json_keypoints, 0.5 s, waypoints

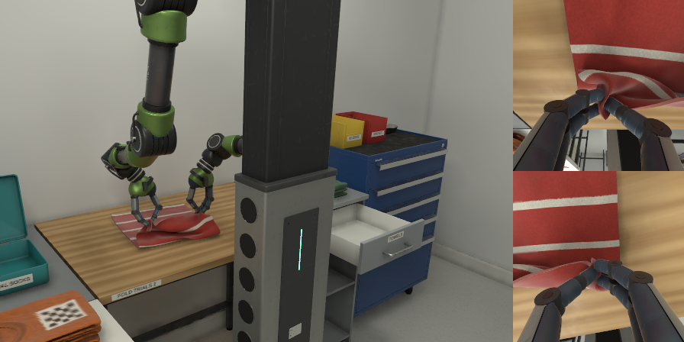R 387 -76 887, 6 -2 -100, -18 -98 1, 0, tips 0 -10 146, 12 3 147, -12 4 147. L 409 123 878, -34 6 -94, -18 -98 -1, 0, tips 0 16 144, 12 -1 145, -12 -2 147. Base. Camera -925 799 1497, 73 -63 -28, -65 -76 3
{"right": {"points": [379.6, -74.0, 1007.0, 389.0, -66.1, 887.2, 385.5, -85.8, 887.3], "thumb": [0.0, -9.6, 145.6], "index": [11.5, 3.0, 146.7], "middle": [-11.5, 3.8, 147.3]}, "left": {"points": [449.5, 114.8, 990.8, 407.5, 112.6, 878.0, 411.0, 132.6, 878.1], "thumb": [0.0, 15.8, 144.1], "index": [11.5, -1.3, 145.3], "middle": [-11.5, -1.8, 146.6]}, "base": [0.0, 0.0, 0.000]}

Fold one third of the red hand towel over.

{"right": {"points": [396.9, -78.1, 994.0, 404.9, -69.7, 874.2, 401.4, -89.3, 874.2], "thumb": [0.0, 15.0, 132.1], "index": [11.5, -15.3, 137.0], "middle": [-11.5, -15.7, 137.0]}, "left": {"points": [458.4, 112.2, 984.6, 410.3, 110.7, 874.2, 413.8, 130.4, 874.2], "thumb": [0.0, -5.3, 134.4], "index": [11.5, 13.4, 137.1], "middle": [-11.5, 16.3, 137.0]}}
